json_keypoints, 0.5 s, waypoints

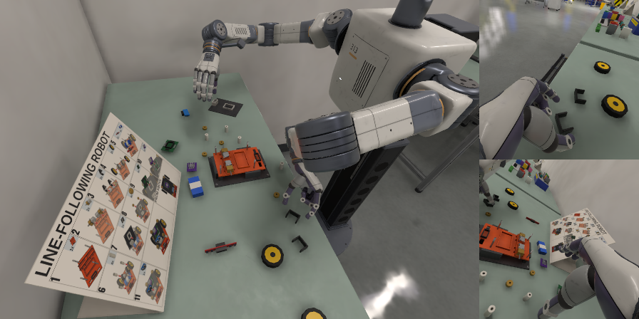R 537 -197 188, 12 32 -94, 35 87 34, 96, tips 15 -12 123, 21 106 124, 4 106 125, -13 107 122, -28 104 102. L 359 234 43, 55 45 -71, 63 -77 0, 41, tips 15 -8 124, 15 -85 125, 6 -43 74, -10 -40 66, -22 -39 59. Base. Camera 646 549 657, -20 -65 -73, -97 25 4
{"right": {"points": [522.5, -235.4, 301.0, 517.1, -248.0, 168.4, 557.6, -146.7, 208.0], "thumb": [15.0, -12.1, 123.1], "index": [21.1, 105.7, 124.2], "middle": [4.0, 106.4, 125.3], "ring": [-12.5, 106.8, 121.6], "little": [-28.1, 104.4, 102.2]}, "left": {"points": [293.1, 179.7, 127.5, 378.0, 209.9, 42.7, 339.5, 257.1, 42.8], "thumb": [14.9, -8.4, 124.0], "index": [15.0, -85.3, 125.1], "middle": [6.0, -43.2, 74.0], "ring": [-10.1, -40.3, 65.7], "little": [-21.7, -38.9, 59.4]}, "base": [0.0, 0.0, 0.000]}

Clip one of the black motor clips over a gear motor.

{"right": {"points": [522.5, -235.6, 301.0, 517.0, -248.1, 168.4, 557.5, -146.9, 208.0], "thumb": [14.9, -12.0, 123.1], "index": [21.1, 105.6, 124.3], "middle": [3.9, 106.3, 125.3], "ring": [-12.6, 106.7, 121.6], "little": [-28.1, 104.3, 102.2]}, "left": {"points": [296.5, 180.0, 103.9, 378.5, 214.0, 19.0, 344.6, 254.6, 19.1], "thumb": [15.0, -14.9, 124.1], "index": [15.0, -77.5, 125.2], "middle": [6.0, -43.2, 74.1], "ring": [-10.2, -40.3, 65.8], "little": [-21.7, -39.5, 58.9]}, "base": [0.0, -0.1, 0.000]}
